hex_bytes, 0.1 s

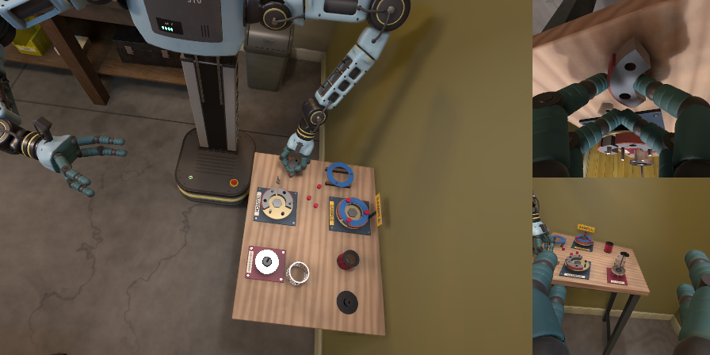R -312 599 303, 97 7 -25, -22 -29 -93, 112, tips 19 -66 131, 19 66 131, -19 66 131, -19 -66 131. L 163 877 468, -19 91 -38, 90 1 -43, 17, tips 19 16 130, 19 -17 131, -19 -5 126, -19 5 126. Base. Camera 906, 8 90 43, 100 -9 0

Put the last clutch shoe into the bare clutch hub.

8008008008008008000008008008008008008008008008008008008007CA80D7C27AB7FD769FA5800800800800800800800800800800800800800800800
